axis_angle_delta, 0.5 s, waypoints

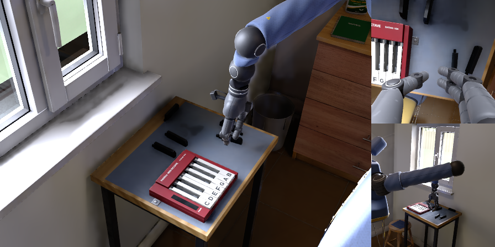R 637 -164 79, 2 7 -100, 30 -95 -6, 19, tips 0 -22 176, 15 20 178, -15 20 178. Base. Camera -25 773 1098, 52 -56 -65, -72 -69 2

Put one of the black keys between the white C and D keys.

position: 1.6 -6.3 -2.0; rotation: -0.66 -0.41 0.63 3.7; gripper: 1.9; thumb: 0.0 0.0 0.0; index: 0.0 0.0 0.0; middle: 0.0 0.0 0.0
base: 0.0 0.0 0.0
